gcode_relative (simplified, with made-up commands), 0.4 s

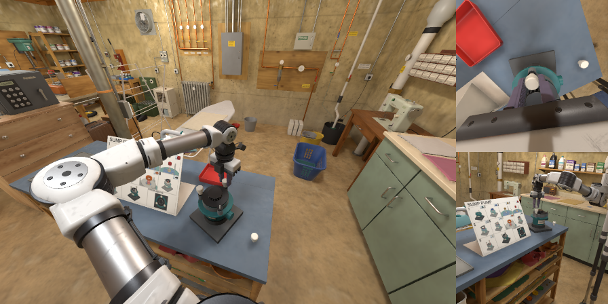R 699 7 173, 1 0 -100, -62 -78 0, 27. Base. Camera 258 -1 627, 82 -1 -57, -1 -100 0

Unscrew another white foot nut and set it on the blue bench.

G91 G1 X-0.7 Y-0.2 Z0.1 A0.1 B0.4 C50.5 S18.4
